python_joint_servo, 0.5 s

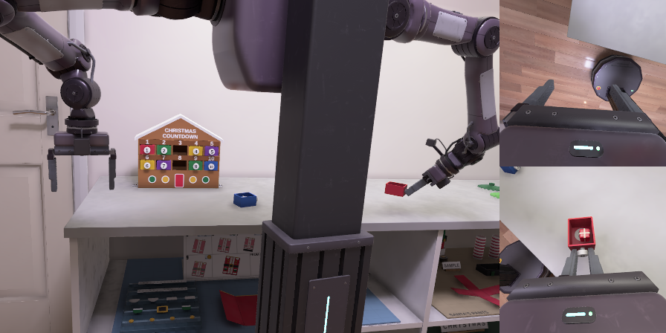R joints 9 91 -93 69 40 42 -102, 275 -588 79, 57 40 -72, 58 -81 0, 20. L joints -51 74 28 123 -75 -22 110, 270 387 133, 0 0 -100, 0 -100 0, 110. Torso joints 828. Base. Camera -667 352 372, 91 -36 -20, -36 -93 6
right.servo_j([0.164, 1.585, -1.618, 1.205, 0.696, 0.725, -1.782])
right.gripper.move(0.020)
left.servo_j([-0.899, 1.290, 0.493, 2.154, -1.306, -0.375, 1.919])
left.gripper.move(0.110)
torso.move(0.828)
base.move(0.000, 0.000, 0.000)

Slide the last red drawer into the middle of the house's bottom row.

right.servo_j([0.142, 1.617, -1.631, 1.300, 0.704, 0.677, -1.823])
right.gripper.move(0.012)
left.servo_j([-0.898, 1.290, 0.493, 2.153, -1.306, -0.375, 1.918])
